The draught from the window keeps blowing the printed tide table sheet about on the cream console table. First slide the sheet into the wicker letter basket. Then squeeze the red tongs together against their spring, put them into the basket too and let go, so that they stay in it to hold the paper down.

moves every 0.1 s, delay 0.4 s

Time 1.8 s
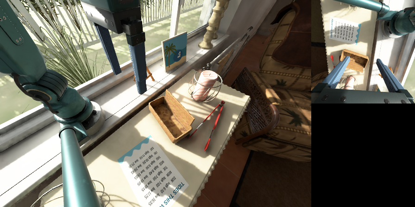C553 R485541294500600500428500569080

hold
R501504497
R503511492499501501500
R506522483497502503500
R509534474496503504500
R512543467495503505500
R513548463494504506500
R513550462494504506500
R513550461493504506500
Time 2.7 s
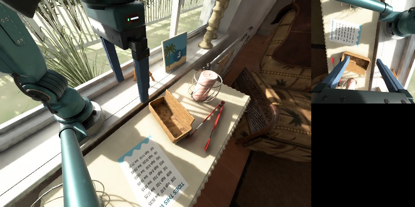C553 R486546290498600498429500570080

R514550461493504506500
R514550462494504506500
R513550464494503505500
R510551467495503504500
R507552472496502503500
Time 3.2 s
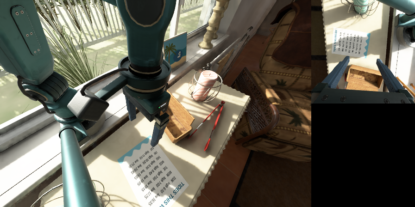C553 R492568274488599490434499575080

R503552478497502502500
R500546485
R498536491
R498522496
hold
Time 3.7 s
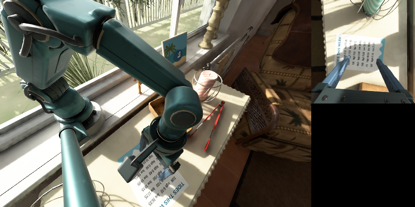C553 R496591259479596484437499578080

hold
hold
R500500500
R500502499499500501500
R500503498
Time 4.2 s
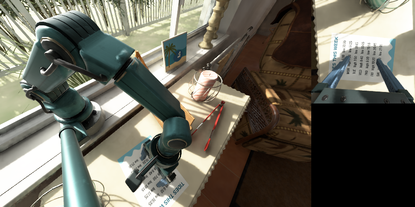C553 R496604256478596483438500578080

R500505497498500502500
R500505497498500502500
R500506498
R500506499
R500506499
R500506500
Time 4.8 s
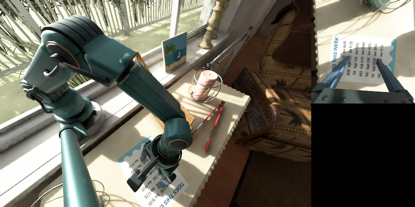C553 R496605255477596482438500578080

R500500500
hold
hold
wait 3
R500501500
R500502500500500500490
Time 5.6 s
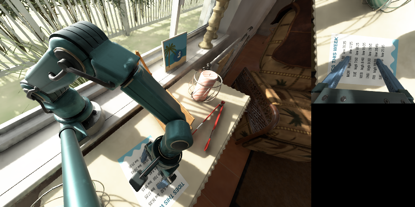C553 R496606255476595481438500578080

R500502500500500500490
R500502500500500500493
hold
R500502500500500500490
hold
R500502500500500500497
hold
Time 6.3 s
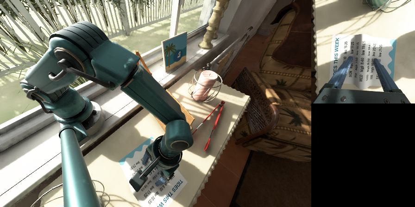C553 R496606255476595481438500578064

R500502500500500500490
R500502501
R500502501500500500497
hold
R500502500500500500490
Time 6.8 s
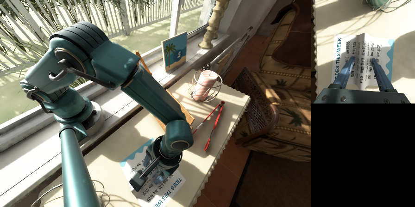C553 R496606255476595481438500578051

R501502500500500500490
R501502501500500500496
hold
R500502501500500500490
R500502500500500500490
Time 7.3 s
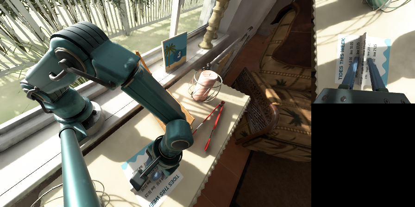C553 R496606255476595481438500578029

R500502500500500500496
hold
R500502501500500500494
R500502501500500500494
hold
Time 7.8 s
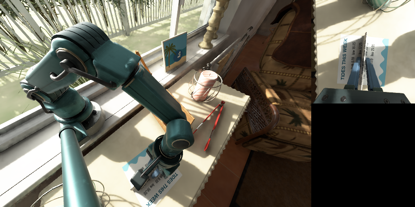C553 R496606255476595480438500578015

R501502501500500500495
hold
hold
hold
hold
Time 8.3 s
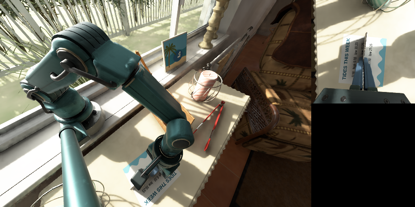C553 R496606255476595480438500578002

R500494500499500501500
R500484501497500503500
R500468502494498505500
R500456505492495507500
R499449512493489506500
R499448521495481504500
R498452531498473502500
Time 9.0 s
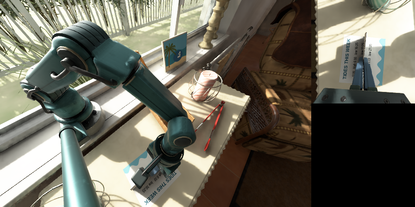C553 R496604255474594479438500578002

R498456538501467500500
R500462542504464499500
R503467543505462499500
R508476543505462500500
R512485543505462501500
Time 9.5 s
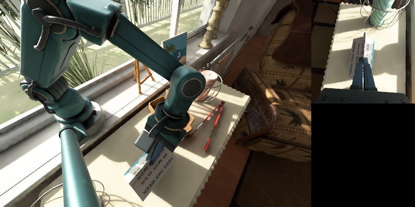C553 R496583262475590464422503562002

R518495542505462501500
R523502542505461501500
R526508541505462501500
R525510539505464502500
R520509531504471502500
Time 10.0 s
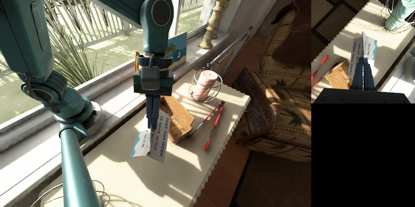C553 R498569281498592461400502509002

R515506522503479501500
R508503512502489500500
R503502505501495500500
R501501502
hold
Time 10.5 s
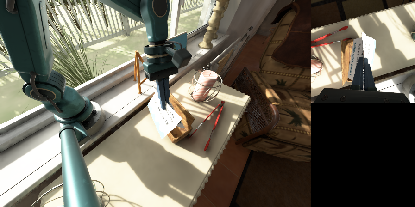C553 R509571299515595471411500455002

hold
hold
R505500502
R510502506
R516508510
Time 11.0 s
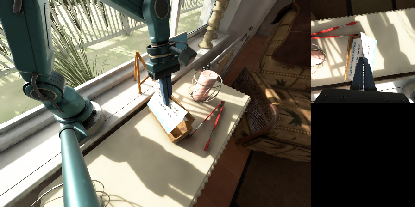C553 R511572302517595475416501446002

R519515512
R513526508500500500500
R504535502
R495541497
R492541495
R493539495
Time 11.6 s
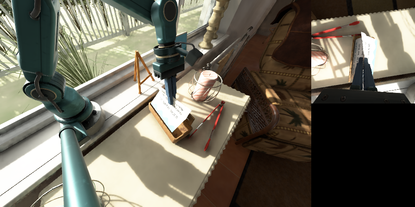C553 R515574304517595474416500446002

R495536497500500500500
R497529499
R498521500500500500522
R499512500
hold
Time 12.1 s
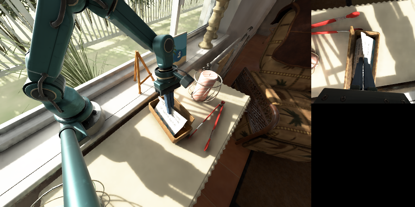C553 R515592304517595474416500446002

hold
hold
hold
hold
R500493500
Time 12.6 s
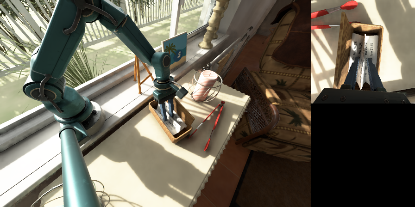C553 R514601304517595474416500446024

R500483499
R499466499
R500453499500501500507
R505446499504505500500
R512448499509511500519
R522460500516519499500
R531473501520526498529
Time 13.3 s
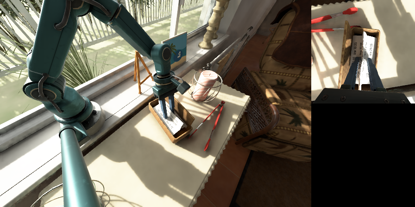C553 R514593304517595474416500446024

R537483500522530496500
R539488500522531494506
R540495500521531492500
R541502500520532492500
R541512499520533491500
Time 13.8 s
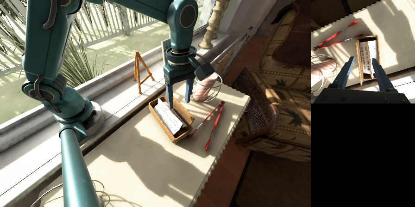C553 R523574304514599490405510471053

R542519498519533491500
R542526497518533490500
R542531496517533490503
R541535496515530490500
R539536496512526490500
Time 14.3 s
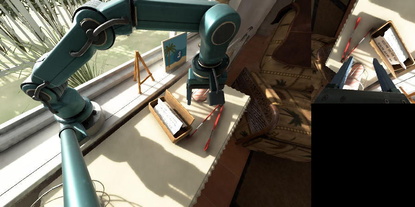C553 R541575304526596513406522526059

R530532498507517493500
R519524499503509496500
R510514500501503498500
hold
hold
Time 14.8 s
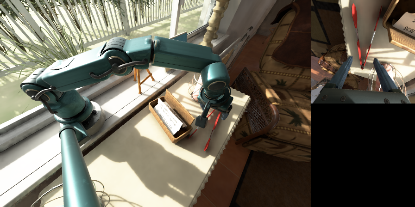C553 R559590302547587518432522570062

hold
hold
R500504500
R500508501
R500515501500501500500
R501520501
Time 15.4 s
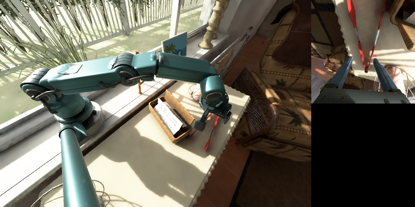C553 R562595302549585517436522573062

R500519500
R500514500500500500485
R500509500
R500506500500500500468
R500504500
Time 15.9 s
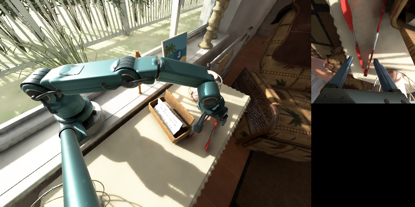C553 R562601302550585517437523574062

R500503500500500500460
R500503500500500500473
R500504500
R500504500500500500497
hold
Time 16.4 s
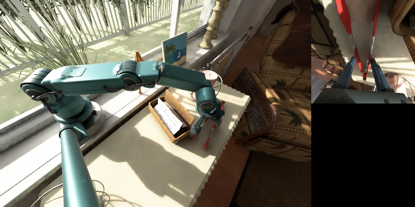C553 R562604302550585517437523574029

R499503499499501501491
R499503499499501501491
R500503500500501500494
R500503500500500500494
R500503500500500500495
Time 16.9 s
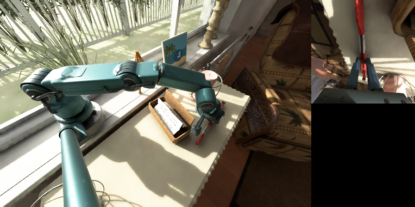C553 R562604302550585517436523574012

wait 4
R498494499500501501500
R495484498500502501500
R490467492501504500500
R484455486503506500500
R477450476505510501500
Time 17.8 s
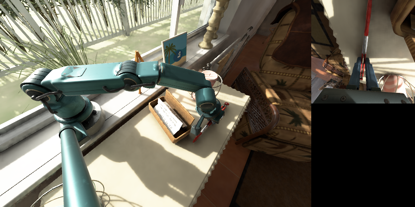C553 R562604302550585517436523574011

R472452469506514501500
R468454466507518501500
R466457467507522500500
R467466475507528500500
R469478484506533499500
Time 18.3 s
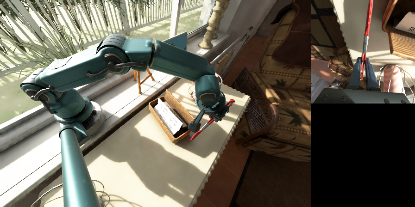C553 R557590297551585516442520579011

R475489494505532499500
R482497500503528499500
R487501504502524499500
R488502506502523499500
R488502507502522498500
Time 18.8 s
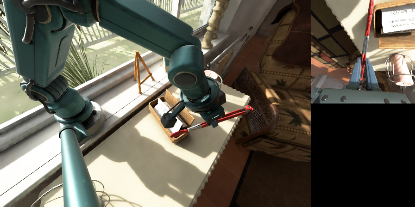C553 R543573285555583504476511596011

R488502507502521498500
R488503507502521498500
R486503506502524498500
R483504507502530497500
R479504509502536497500
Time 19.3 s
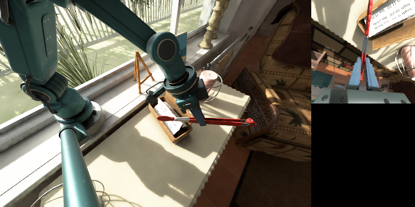C553 R535573286554583485516508598011

R477505510502539496500
R477505510501537496500
R482504508501529497500
R487503505500520498500
hold
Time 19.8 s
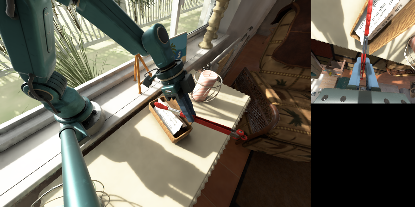C553 R528574289547581465555504584011

R497500501500504500500
hold
hold
hold
R501506500499500499500
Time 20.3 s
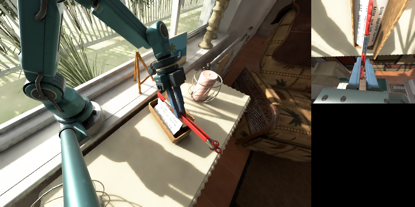C553 R521576292532580449584500554011

R501513500499499497500
R501524500498499495500
R501532501498498494500
R501535501499498495500
R500532501500498496500
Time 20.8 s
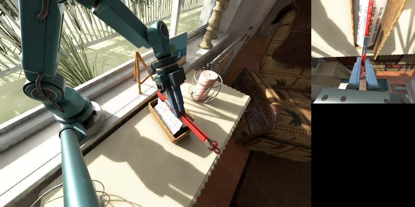C553 R521577292532580449584500553011

R500526501501499497500
R499520501501499498510
R500512500501500499505
hold
R500501500501500500497
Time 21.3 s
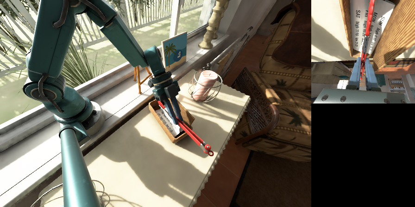C553 R521590293539576448583496556011

R500500500500500500514
hold
R500501500500500500500
hold
R500501500500500500518
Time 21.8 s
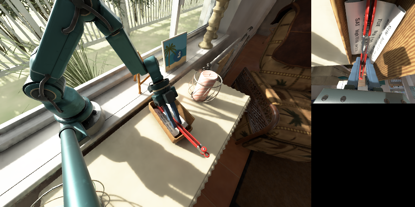C553 R521595293541575448583493556015

hold
hold
hold
R500492500
R500483500
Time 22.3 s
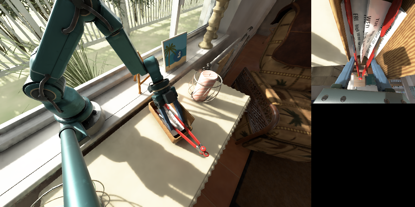C553 R521595293541575449583493556046

R500466500
R500453501
R499447508
R497449516500500500530
R496461519
R496475517
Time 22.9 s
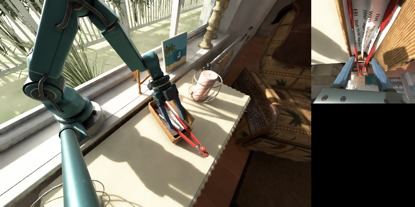C553 R521590293541575448583493556050

R498488510
hold
R500499501
hold
hold
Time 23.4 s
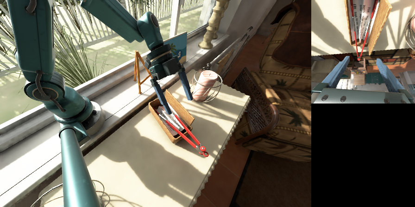C553 R520570299541575449582493556080

hold
hold
hold
hold
hold
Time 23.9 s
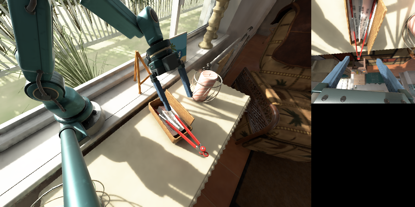C553 R520568300541575449583493556080

hold
hold
hold
hold
hold
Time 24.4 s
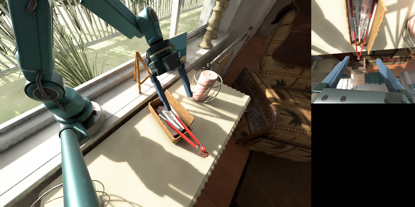C553 R520568300541575449583493556080

done
